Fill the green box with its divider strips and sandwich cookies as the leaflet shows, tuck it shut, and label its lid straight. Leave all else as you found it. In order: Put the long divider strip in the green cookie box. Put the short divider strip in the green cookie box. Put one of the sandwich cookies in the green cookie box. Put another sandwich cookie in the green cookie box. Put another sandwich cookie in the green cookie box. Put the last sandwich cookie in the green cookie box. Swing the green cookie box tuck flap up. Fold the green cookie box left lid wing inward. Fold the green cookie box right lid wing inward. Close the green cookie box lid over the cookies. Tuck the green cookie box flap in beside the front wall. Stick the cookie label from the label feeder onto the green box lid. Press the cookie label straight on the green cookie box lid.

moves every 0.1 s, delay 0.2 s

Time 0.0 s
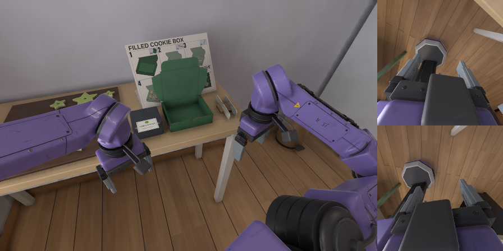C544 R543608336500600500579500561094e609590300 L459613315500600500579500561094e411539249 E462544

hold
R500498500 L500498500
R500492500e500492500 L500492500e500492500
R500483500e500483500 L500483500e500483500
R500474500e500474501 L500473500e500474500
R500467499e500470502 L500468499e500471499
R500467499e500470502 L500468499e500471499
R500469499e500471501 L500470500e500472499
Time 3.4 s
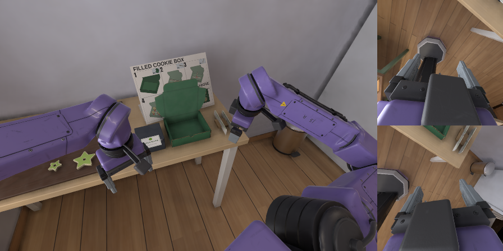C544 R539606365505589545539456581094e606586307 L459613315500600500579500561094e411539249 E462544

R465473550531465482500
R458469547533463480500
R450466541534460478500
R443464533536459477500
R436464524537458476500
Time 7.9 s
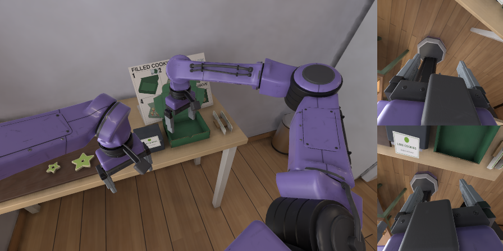C544 R491617375500600500573500568094e566555340 L459612316500600500579500561094e410539253 E462544

L500502504 B562497437
R501501501 B567496431
B570495428
R502500500 B571495427
B568496432
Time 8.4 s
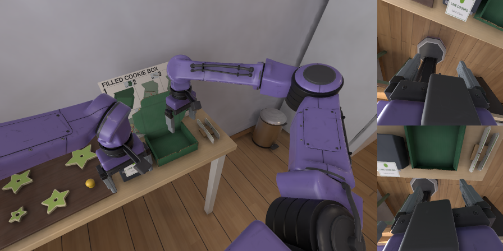C544 R492618374500600500573500568094e568555339 L459612315500600500579500561094e410539254 E462544

B562496437
B554497444
R501498497 B544498455
B531499469
B518499481
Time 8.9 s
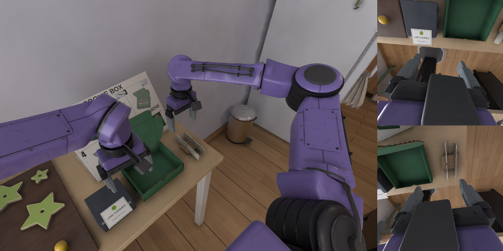C544 R493618374500600499573500568094e568555337 L460613315500600499579500561094e411539250 E462544

R499498497
L500498496
R499498497
hold
hold
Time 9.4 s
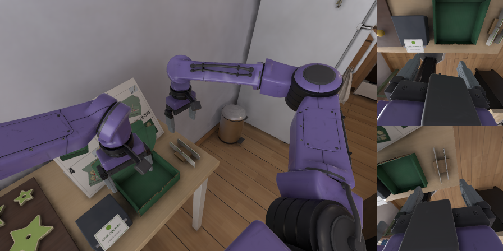C544 R492618375500600500573500568094e566555337 L459612315500600500579500561094e411539249 E462544

hold
hold
hold
hold
hold
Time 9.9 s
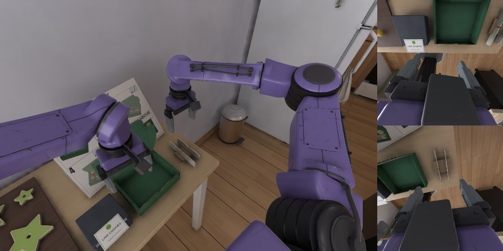C544 R492618374500600500573500568094e566555337 L459612315500600500579500561094e411539248 E462544

hold
R499508500500500500460 L493501497501500501472
R499518499500500500460 L484502492503500502500
R498534498500499500460 L469503484505500504500
R497545497500499500472 L457504478507500505500
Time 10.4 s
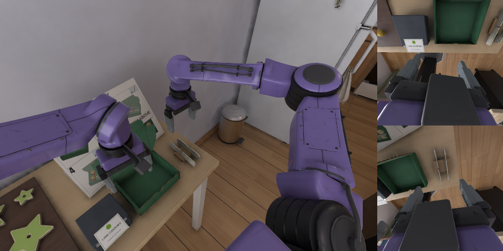C544 R491620374500600500573500568054e566556337 L457613314499600501579500561067e409539247 E462544

R496554497e495518506 L448505473508500506500
R497555498e494519506 L444505472509500507500
R498546498e495517505 L443505471509500507500
R499533499 L443505471509500508500
R499518499 L442505470509500508500
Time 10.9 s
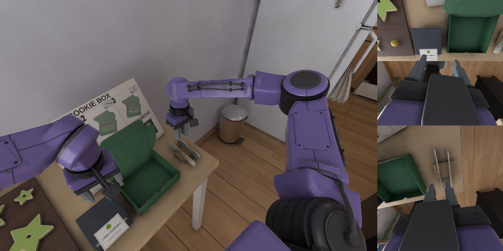C544 R491641374501600499572500569026e563562340 L436615304491599513579499561066e396535230 E462544

L442505469509500508500
L442505470509500508500
L442505470509500508500
L442505471508499508500
R501500500 L442505470508499507500
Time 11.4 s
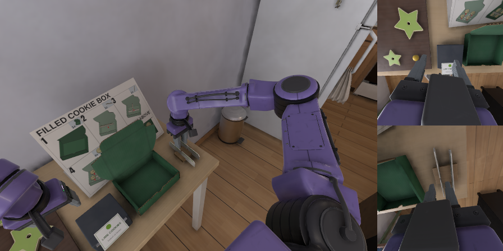C544 R490646373500600500572500569026e563564341 L414617292481595526580499560066e385537206 E462544

L442506470507499506500
L442508470505500505500
L445510471503500504500
L449510472502500503500
L459509477
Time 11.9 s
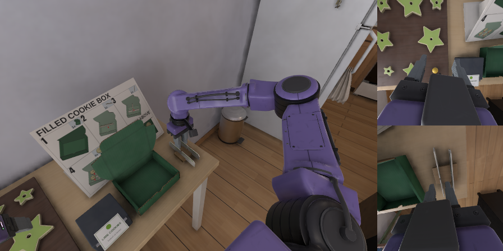C544 R490646373500600500572500569026e563564341 L389619279474589536580499560066e381548180 E462544

L470506483
L482504491
hold
hold
hold
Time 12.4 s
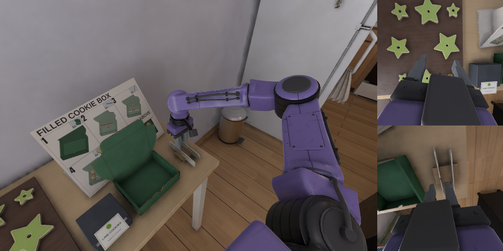C544 R490646373500600500572500569026e563564341 L375623272472588538580499560066e381558169 E462544

hold
R500509500
R500519501
R500531501500499500500
R500536502 L500500500
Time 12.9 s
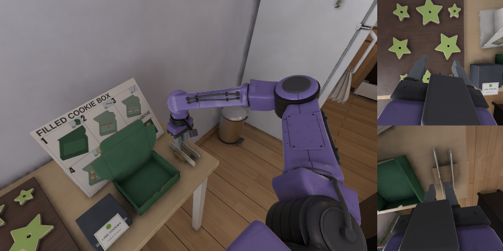C544 R490647373500600500572500569026e562565341 L374623272472588537580500560066e381557169 E462544

R500536501
R500530501e493513503
R500519500
hold
hold
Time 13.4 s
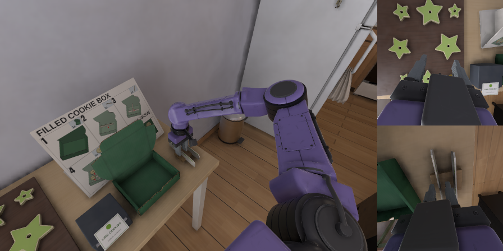C544 R490661374500600500572500570026e558570342 L374623271472588537580500561066e381558169 E462544

R500499499500500501497
hold
R500500500500500500497
R500500500
R500500500500500500497
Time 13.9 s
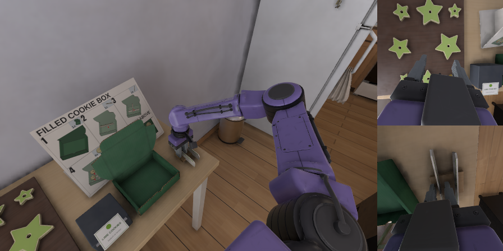C544 R490662374500600500572500570020e559570342 L374623271472588537580500561066e381558169 E462544

hold
R500500500500500500497
hold
R500500500500500500497
hold
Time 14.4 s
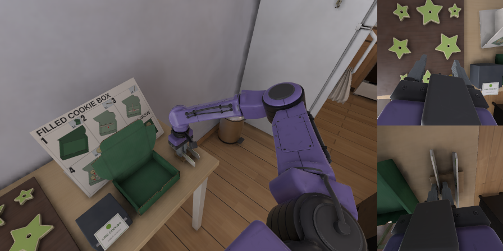C544 R490662374500600500572500570014e558570342 L374623271472588537580500561066e381558169 E462544

R500500500500500500497
hold
R501500500500500500497
hold
hold
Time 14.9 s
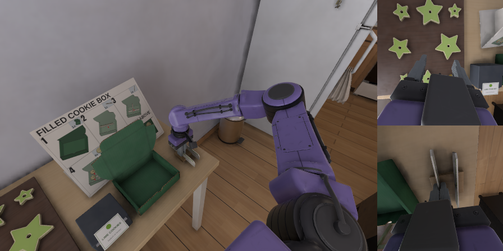C544 R490662374500600500572500570002e558570342 L374623271472588537580500561066e381558169 E462544

R500500500
hold
R500500500500500500507
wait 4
R500491500
R500482500
R500468500
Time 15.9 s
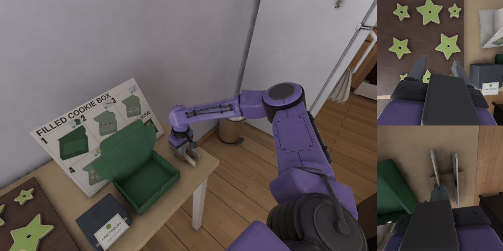C544 R490661374500600500572500570003e559570342 L374623271472588537580500561066e381558169 E462544

R500460498
R498455493500496499500e512486495
R495458484500490499500
R489472472500479499500
R483488463500470500500
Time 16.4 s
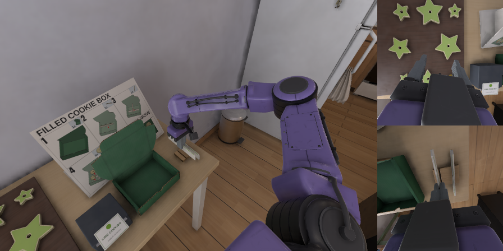C544 R490646372500600500569500573003e563564341 L374623271472588537580500561066e381558169 E462544

R476500463500463500500
R473504469500461500500e481502505
R472505475499461500500e477506506
R472505477499461500500
R472505478500461500500
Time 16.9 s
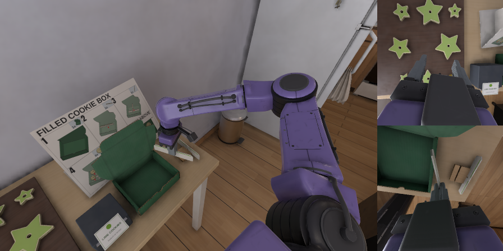C544 R479644357500600500518500598003e559563342 L374623271472588537580500561066e381558169 E462544

R472505478500461500500
R471505478500461500500e474507504
R471504478500461500500
R472505478500461501500
R473505479500462501500
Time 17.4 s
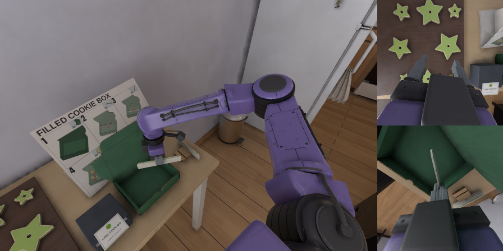C544 R467646347501600500460500592003e547566343 L374623271472588537580500561066e381558169 E462544

R477504482500467501500e478507500
R481502486500474500500e483508500
R489501491500484500500e491506500
hold
hold
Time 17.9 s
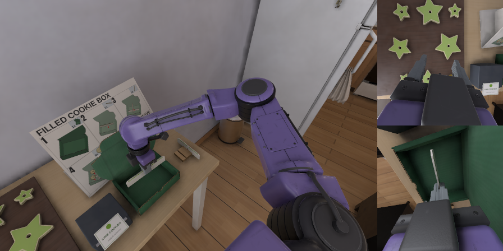C544 R458647341501600500427500569003e539568344 L374622271472588537580500561066e381558169 E462544

hold
hold
hold
R499508501500500500490
R498516501
R499526501
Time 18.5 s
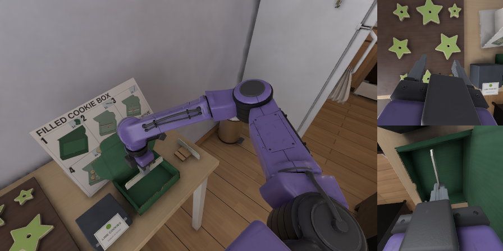C544 R458647341500600500426500568003e538568344 L374623271472588537580500561066e381558169 E462544

R499530501
R499529500
R500525500e497515501
R500518500
R500513500500500501522
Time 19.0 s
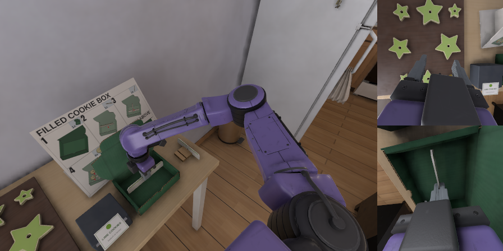C544 R457659341500600500426500567002e535574344 L374623271472588537580500561066e381558169 E462544

R500508500
hold
hold
hold
hold
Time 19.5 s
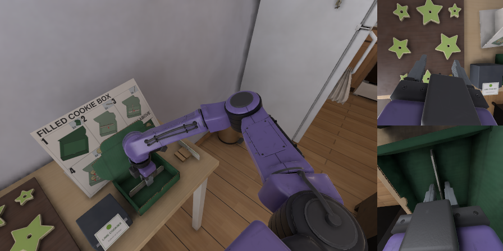C544 R457664341500600500426500567024e535577344 L374623271472588537580500561066e381558169 E462544

R500491500
R500482500
R500468500
R502460501500502499503
R507458505500509499500e513478499
R513462510500518499500e517481499
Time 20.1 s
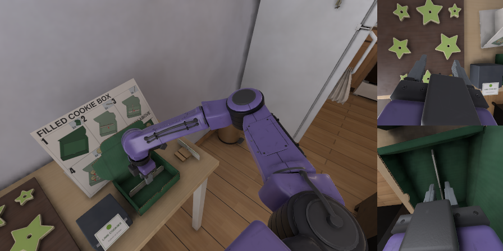C544 R458655341500600500426500568027e537572344 L374623271472588537580500561066e381558169 E462544

R520474516500527500500e523486499
R524485520500534500500e524488499
R527494522500537500500e525493499
R527496522500539500500e524494498
R527496522499538500500e525494497
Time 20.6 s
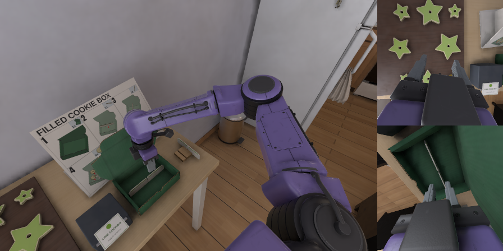C544 R465643348500600500458499591027e546565343 L374623271472588537580500561066e381558169 E462544

R527496521499538500500e522496497
R527496521499538499500
R527496522500538499500
R528497522500538499500
R528496523500538500500e522498495
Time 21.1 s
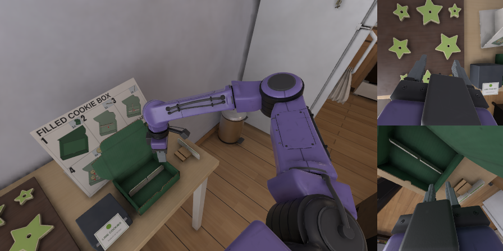C544 R476642356500600500509500600027e556563342 L374623271472588537580500561066e381558169 E462544

R532499525500538500500e524501494
R536502529500536500500e524504494
R540508532500530500500e526507493
R540512532500521500500e522509494
R534514527500512499500e518510495
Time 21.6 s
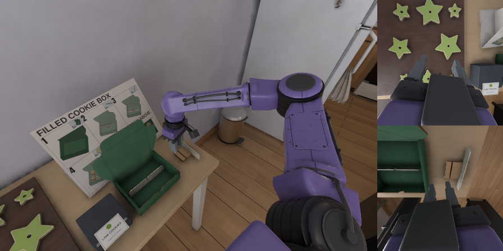C544 R491642369499600500564501577027e567563339 L374623271472588537580500560066e381558169 E462544

R525511520e511508497
R513506511e504503499
Re503502499
hold
R500500500
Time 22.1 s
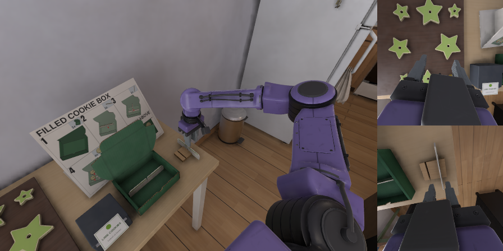C544 R501646377500600500572500570027e571566338 L374623271472588537580500561066e381558169 E462544

hold
R501502500
R500509500
R500519500
R500530500
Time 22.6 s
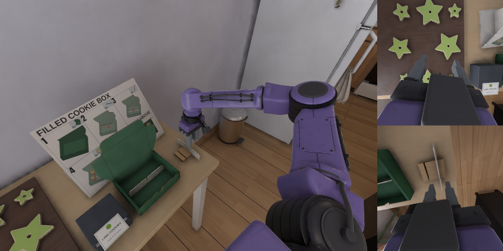C544 R502646377500600500572500570027e571566338 L374623271472588537580500561066e381558169 E462544

R500536500
R500535500
R500529500
R500518500
hold
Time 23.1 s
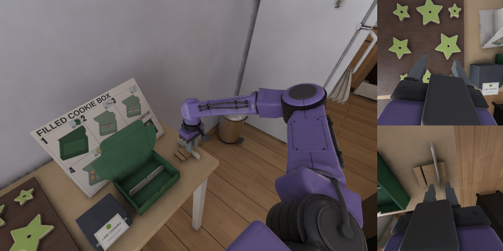C544 R502660377501600499572500570027e568570340 L374623271472588537580500561066e381558169 E462544

hold
R500500500500500500497
hold
R500500500500500500497
hold
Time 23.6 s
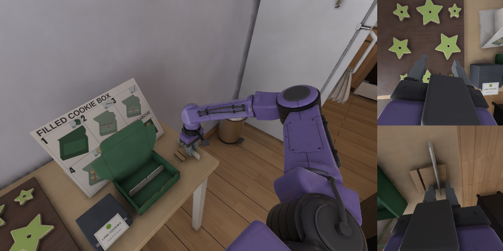C544 R501663377500600500572500570024e567570340 L374623271472588537580500561066e381558169 E462544

R501499500500501500497
hold
R500500500500500500497
hold
R500500500500500500497
